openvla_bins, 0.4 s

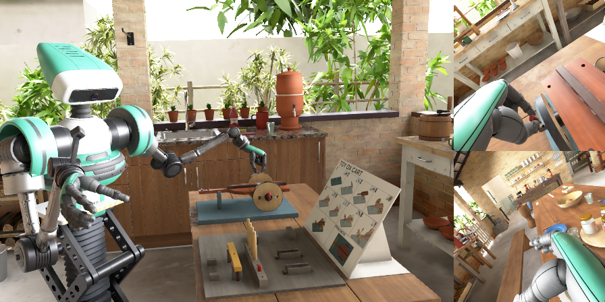R -241 109 805, 90 36 -23, -29 12 -95, 96, tips 15 -12 123, 21 106 124, 4 106 125, -13 107 122, -28 104 102. L 152 97 1842, 10 99 7, -99 10 -8, 1, tips 16 -34 124, 17 -56 126, 7 -45 62, -10 -43 56, -22 -41 51. Base. Camera 603, -4 -98 -19

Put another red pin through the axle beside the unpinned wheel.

128 128 128 128 128 128 255 128 128 128 128 128 128 128 128 128 128 128 128 128 128 128 128 129 128 129 127 130 0 128 128 128 128 128 128 128 128 128 128 128 128 128 128 128 128 128 128
